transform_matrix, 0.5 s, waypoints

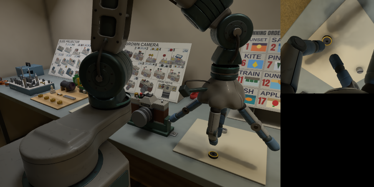R 356 -228 73, 0 0 -100, 100 3 0, 19, tips 0 -19 158, 124 0 138, 0 19 158, -124 0 138. Base. Camera -90 -313 350, 75 56 -35, 59 -81 -3
matrix: -0.028 1.000 0.003 0.356 1.000 0.028 -0.003 -0.228 -0.003 0.003 -1.000 0.073; gripper: 0.019; thumb: 0.000 -0.019 0.158; index: 0.124 0.000 0.138; middle: 0.000 0.019 0.158; ring: -0.124 0.000 0.138
base: 0.000 0.000 0.000

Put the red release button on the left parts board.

matrix: -0.028 1.000 0.002 0.356 1.000 0.028 0.000 -0.228 0.000 0.002 -1.000 0.077; gripper: 0.024; thumb: 0.000 -0.023 0.159; middle: 0.000 0.023 0.159
